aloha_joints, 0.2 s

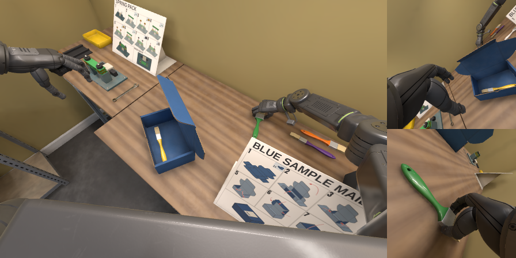R joints 67 38 -98 47 137 -42 -99, 620 -271 13, 23 -5 -97, 26 97 1, 35, tips 14 18 104, 19 66 105, 4 65 105, -8 34 49, -18 34 44. L joints 122 102 -101 126 108 -64 -14, 392 335 354, 13 -12 -98, -76 63 -18, 60, tips 12 -3 105, 20 -75 106, 5 -76 106, -8 -34 55, -18 -33 50. Torso joints 851. Base. Head 6 57. Camera 121 9 627, 54 5 -84, 10 -99 0
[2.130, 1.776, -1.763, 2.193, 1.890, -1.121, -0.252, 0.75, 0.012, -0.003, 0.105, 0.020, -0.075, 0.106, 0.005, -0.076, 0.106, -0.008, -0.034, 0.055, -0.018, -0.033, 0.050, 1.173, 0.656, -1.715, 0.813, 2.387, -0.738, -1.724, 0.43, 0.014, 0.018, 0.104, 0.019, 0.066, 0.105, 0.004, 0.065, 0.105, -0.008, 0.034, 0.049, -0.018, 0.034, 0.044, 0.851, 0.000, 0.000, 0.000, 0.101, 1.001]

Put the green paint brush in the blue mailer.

[2.130, 1.776, -1.763, 2.193, 1.890, -1.122, -0.251, 0.75, 0.012, -0.003, 0.105, 0.020, -0.076, 0.106, 0.005, -0.076, 0.106, -0.008, -0.034, 0.055, -0.018, -0.033, 0.049, 1.246, 0.704, -1.785, 0.912, 2.387, -0.715, -1.661, 0.25, 0.016, 0.051, 0.091, 0.018, 0.050, 0.102, 0.004, 0.043, 0.097, -0.008, 0.035, 0.047, -0.018, 0.035, 0.043, 0.851, 0.000, 0.000, 0.000, 0.101, 1.001]
